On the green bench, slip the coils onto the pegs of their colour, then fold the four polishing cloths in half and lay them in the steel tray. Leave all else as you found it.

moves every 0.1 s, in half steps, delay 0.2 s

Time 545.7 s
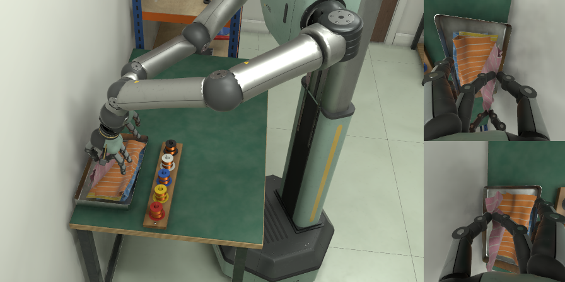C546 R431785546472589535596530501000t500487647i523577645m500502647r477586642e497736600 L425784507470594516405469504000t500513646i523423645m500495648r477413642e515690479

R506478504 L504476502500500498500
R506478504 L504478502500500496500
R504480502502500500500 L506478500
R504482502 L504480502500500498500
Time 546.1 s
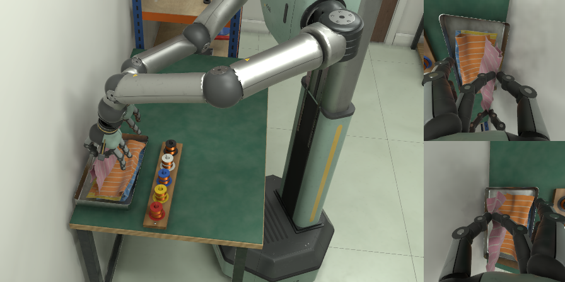C546 R432780546472589535596529501000t500487647i523577645m500502647r477586642e498736599 L426779507472595516404471505000t500513646i523423645m500495648r477413642e515686479

R504486502 L504486502500500498500
R504492502 L504492502
hold
hold
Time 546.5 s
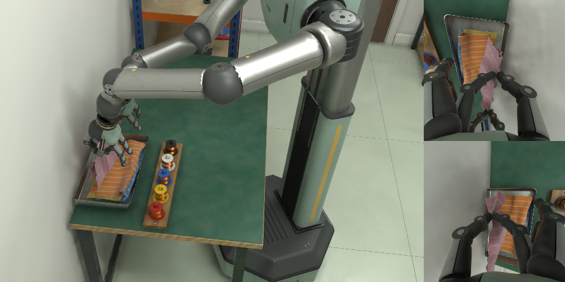C546 R432777546472589536596529502000t500487647i523577645m500502647r477586642e498736598 L426776507474595516404473505000t500513646i523423645m500495648r477413642e515684478

hold
hold
hold
hold
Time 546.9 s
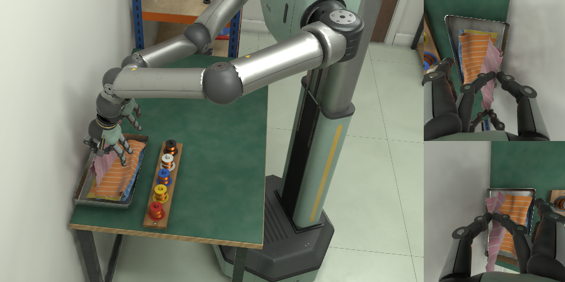C546 R432776546472589536596529502000t500487647i523577645m500502647r477586642e498736598 L426776507474595516404473505000t500513646i523423645m500495648r477413642e515684478

hold
hold
hold
hold
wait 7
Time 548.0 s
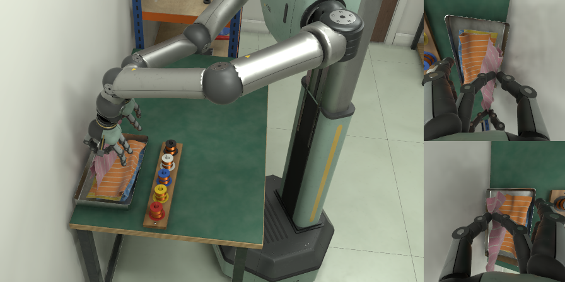C546 R432776546472589536596529502000t500487647i523577645m500502647r477586642e498736598 L426776507474595516404473505000t500513646i523423645m500495648r477413642e515684478

hold
hold
hold
hold
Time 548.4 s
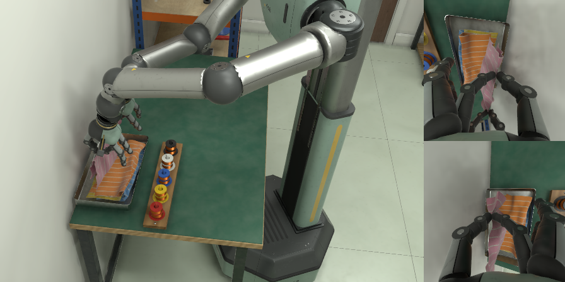C546 R432776546472589536596529502000t500487647i523577645m500502647r477586642e498736598 L426776507474595516404473505000t500513646i523423645m500495648r477413642e515684478

hold
hold
hold
hold
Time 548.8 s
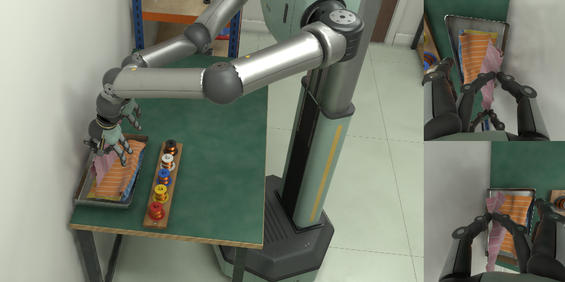C546 R432776546472589536596529502000t500487647i523577645m500502647r477586642e498736598 L426776507474595516404473505000t500513646i523423645m500495648r477413642e515684478

hold
hold
hold
hold
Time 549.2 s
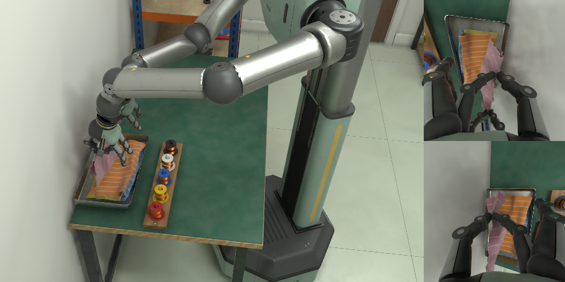C546 R432776546472589536596529502000t500487647i523577645m500502647r477586642e498736598 L426776507474595516404473505000t500513646i523423645m500495648r477413642e515684478

hold
hold
hold
hold
hold
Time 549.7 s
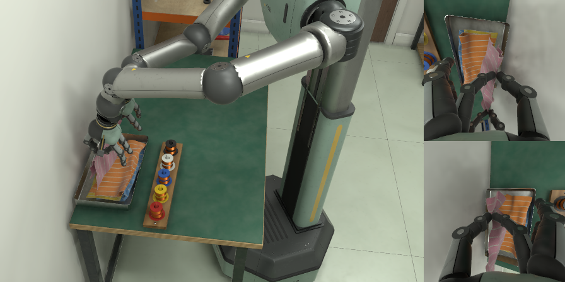C546 R432776546472589536596529502000t500487647i523577645m500502647r477586642e498736598 L426776507474595516404473505000t500513646i523423645m500495648r477413642e515684478

hold
hold
hold
hold
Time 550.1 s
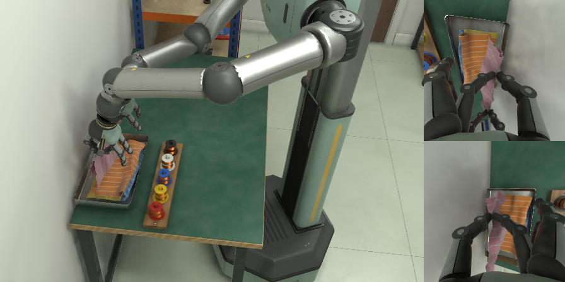C546 R432776546472589536596529502000t500487647i523577645m500502647r477586642e498736598 L426776507474595516404473505000t500513646i523423645m500495648r477413642e515684478

hold
hold
hold
hold
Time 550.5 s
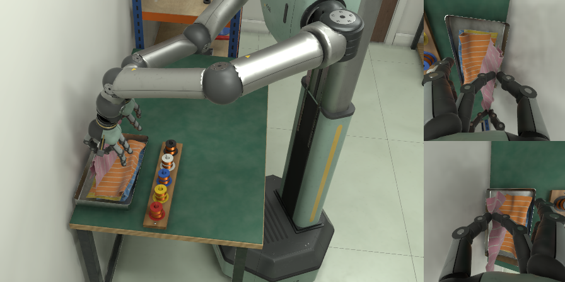C546 R432776546472589536596529502000t500487647i523577645m500502647r477586642e498736598 L426776507474595516404473505000t500513646i523423645m500495648r477413642e515684478

hold
hold
hold
hold
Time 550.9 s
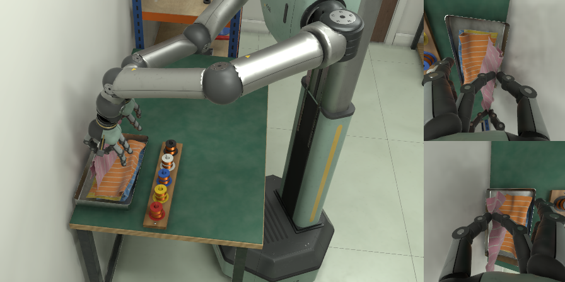C546 R432776546472589536596529502000t500487647i523577645m500502647r477586642e498736598 L426776507474595516404473505000t500513646i523423645m500495648r477413642e515684478

hold
hold
hold
hold
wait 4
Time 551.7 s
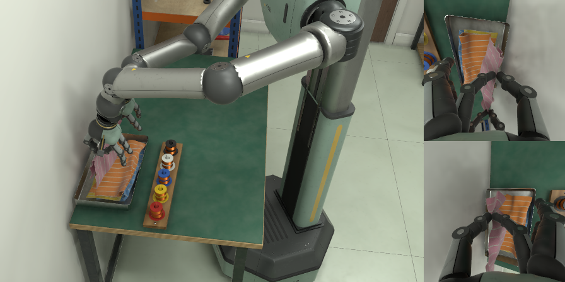C546 R432776546472589536596529502000t500487647i523577645m500502647r477586642e498736598 L426776507474595516404473505000t500513646i523423645m500495648r477413642e515684478

hold
hold
hold
hold
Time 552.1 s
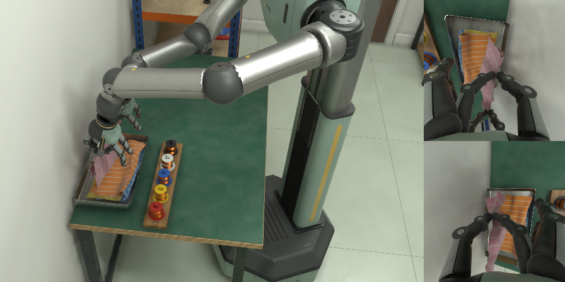C546 R432776546472589536596529502000t500487647i523577645m500502647r477586642e498736598 L426776507474595516404473505000t500513646i523423645m500495648r477413642e515684478

hold
hold
hold
hold
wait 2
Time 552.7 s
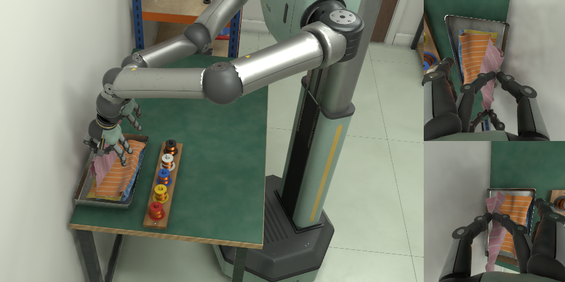C546 R432776546472589536596529502000t500487647i523577645m500502647r477586642e498736598 L426776507474595516404473505000t500513646i523423645m500495648r477413642e515684478

hold
hold
hold
hold
